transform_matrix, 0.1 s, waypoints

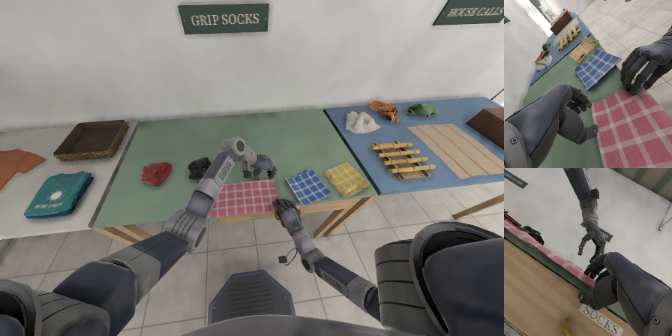R 410 -157 789, 81 26 -53, 50 16 85, 34, tips 15 25 124, 21 74 126, 4 75 126, -13 68 122, -28 69 109. L 532 -116 863, 0 -3 -100, -11 99 -3, 37, tips 15 -22 124, 21 -73 125, 4 -74 125, -12 -75 122, -27 -77 109. Base. Camera 106 -10 1491, 61 -7 -79, -12 -99 0
right matrix: -0.309 0.500 0.809 0.410 0.951 0.160 0.265 -0.157 0.003 0.851 -0.525 0.789; gripper: 0.034; thumb: 0.015 0.025 0.124; index: 0.021 0.074 0.126; middle: 0.004 0.075 0.126; ring: -0.013 0.068 0.122; little: -0.028 0.069 0.109
left matrix: -0.994 -0.107 0.003 0.532 -0.107 0.994 -0.030 -0.116 0.000 -0.031 -1.000 0.863; gripper: 0.037; thumb: 0.015 -0.022 0.124; index: 0.021 -0.073 0.125; middle: 0.004 -0.074 0.125; ring: -0.012 -0.075 0.122; little: -0.027 -0.077 0.109
base: 0.000 0.000 0.000

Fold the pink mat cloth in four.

right matrix: -0.309 0.493 0.813 0.413 0.951 0.162 0.264 -0.156 -0.002 0.855 -0.518 0.788; gripper: 0.022; thumb: 0.016 0.030 0.123; index: 0.021 0.066 0.125; middle: 0.004 0.070 0.125; ring: -0.013 0.067 0.121; little: -0.028 0.068 0.109
left matrix: -0.991 -0.134 0.004 0.529 -0.134 0.990 -0.035 -0.128 0.000 -0.035 -0.999 0.854; gripper: 0.039; thumb: 0.015 -0.020 0.124
